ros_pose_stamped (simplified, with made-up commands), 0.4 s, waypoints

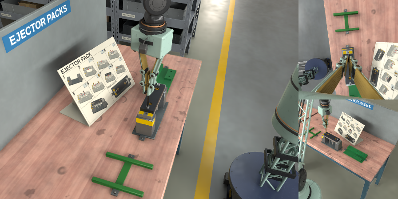R 403 -741 230, 1 0 -100, -24 -97 0, 4. Camera 1184 -546 821, -76 -18 -63, -28 96 6
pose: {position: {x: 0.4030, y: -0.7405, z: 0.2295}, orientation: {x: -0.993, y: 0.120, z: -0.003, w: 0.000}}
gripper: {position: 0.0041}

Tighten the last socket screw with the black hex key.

pose: {position: {x: 0.4028, y: -0.7428, z: 0.2299}, orientation: {x: -0.965, y: 0.264, z: 0.004, w: 0.001}}
gripper: {position: 0.0001}
